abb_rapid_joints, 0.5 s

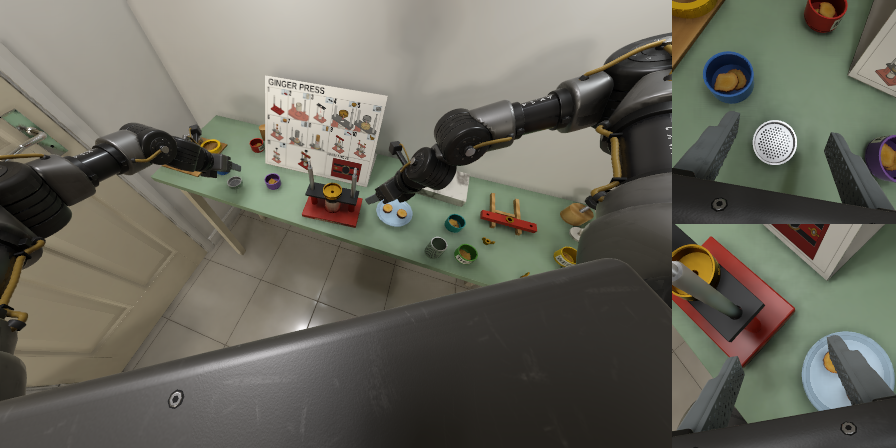R joints 99 46 -122 126 -42 -32 -50, 504 -232 131, 46 24 -86, 46 -89 0, 74. L joints 79 29 -98 66 -39 -14 -76, 757 234 90, 57 -18 -80, -30 -95 0, 75. Torso joints 768. Base. Camera 116 -15 649, 51 -11 -85, -21 -98 0
T_ROB_R: MoveAbsJ [98.8,46.5,-122.2,126.3,-41.7,-31.7,-50.1], vmax, fine, tool0;
T_ROB_R: g_MoveTo 73.5;
T_ROB_L: MoveAbsJ [79.4,28.6,-98.3,65.5,-38.5,-14.1,-75.7], vmax, fine, tool0;
T_ROB_L: g_MoveTo 75.0;
Set_torso [768.3];
Set_base [0.0,0.0,0.0];

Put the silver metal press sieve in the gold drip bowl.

T_ROB_R: MoveAbsJ [96.8,58.0,-122.4,116.8,-31.6,-14.4,-83.3], vmax, fine, tool0;
T_ROB_L: MoveAbsJ [79.0,28.4,-98.4,65.0,-38.1,-14.0,-76.0], vmax, fine, tool0;
Set_torso [771.6];
Set_base [0.1,0.0,0.0];
